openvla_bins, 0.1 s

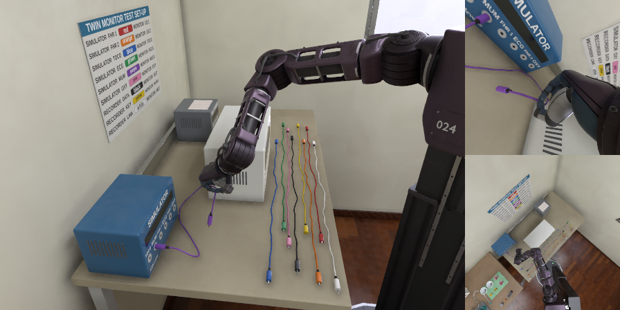R -51 105 919, 16 66 74, -92 -17 35, 0, tips 14 29 91, 16 40 91, 5 38 52, -9 36 47, -18 35 43. Base. Camera 666, -4 -87 -49

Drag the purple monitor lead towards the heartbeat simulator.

138 135 116 127 122 124 0 128 128 128 128 128 128 128 128 128 128 128 128 128 128 128 128 128 128
